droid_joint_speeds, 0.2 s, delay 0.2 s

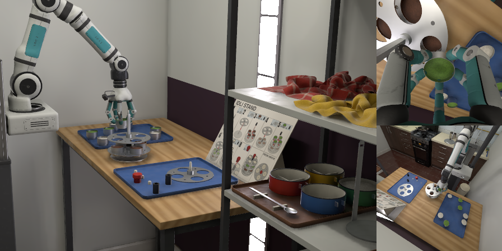R joints 3 9 128 -5 41 -63, 463 -38 150, 2 -6 -100, 45 89 -4, 51, tips 0 -34 146, 32 -11 146, 20 27 146, -20 27 146, -32 -10 146. Torso joints 724. Base. Camera -348 -2233 707, 45 86 -24, 89 -46 2

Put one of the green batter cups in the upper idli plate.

[0.12, -0.05, 0.03, 0.05, 0.01, -0.20, 0.77, 0.000, 0.000, 0.000, 0.000, 0.000, 0.000, 0.000, 0.000, 0.000, 0.000, 0.000, 0.000, 0.000, 0.000, 0.000, 0.000, 0.000, 0.000, 0.00]
